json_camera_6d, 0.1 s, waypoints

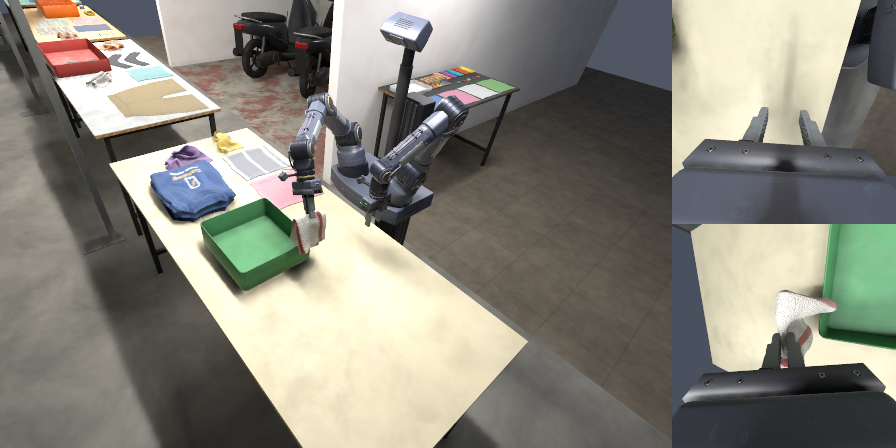R -89 -32 1284, 12 98 16, -68 -4 74, 9. L 144 -13 1433, -8 76 64, 76 -37 53, 44. Base. Camera 1045, 8 -76 -64
{"right": {"position": [-0.089, -0.032, 1.284], "rotation": [-0.726, 0.198, -0.658, -0.677, -0.040, 0.735], "gripper": 0.009}, "left": {"position": [0.144, -0.013, 1.433], "rotation": [-0.643, -0.531, 0.553, 0.762, -0.371, 0.530], "gripper": 0.044}, "base": [0.000, 0.000, 0.000]}

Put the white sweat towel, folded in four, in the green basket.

{"right": {"position": [-0.106, 0.015, 1.258], "rotation": [-0.717, 0.168, -0.677, -0.678, 0.058, 0.733], "gripper": 0.006}, "left": {"position": [0.144, -0.013, 1.433], "rotation": [-0.642, -0.531, 0.552, 0.762, -0.371, 0.530], "gripper": 0.044}, "base": [0.000, 0.000, 0.000]}
